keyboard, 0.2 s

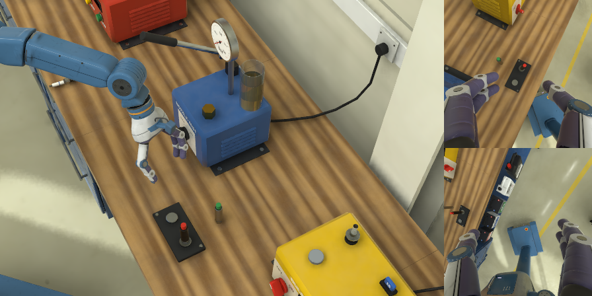R -368 1054 329, 22 97 7, -50 18 -85, 126, tips 0 -75 146, 12 74 147, -12 74 147. L -131 1172 822, 31 90 -30, -61 -5 -79, 73, tips 0 51 146, 12 -40 146, -12 -40 146. Camera 2345, 0 80 59, 100 0 0

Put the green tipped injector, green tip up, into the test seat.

R> a1 r2 L> d25 f39 w7 i1 q7 l1 x14 thumb 0 -5 0
